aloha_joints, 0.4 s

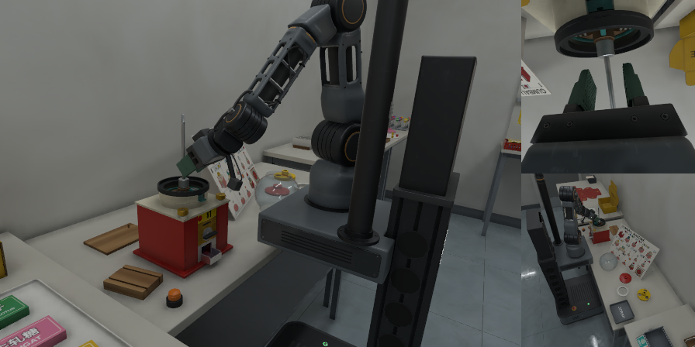R joints -64 4 140 -85 41 130, 330 271 240, 77 7 -64, -10 100 -1, 40. Torso joints 475. Base. Camera -221 855 464, 50 -82 -29, -85 -53 5
[-1.117, 0.067, 2.439, -1.489, 0.720, 2.260, 0.43, 0.475, 0.000, 0.000, 0.000]

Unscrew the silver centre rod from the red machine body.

[-1.079, -0.067, 2.342, -1.005, 0.706, 1.724, 0.32, 0.475, 0.000, 0.000, 0.000]
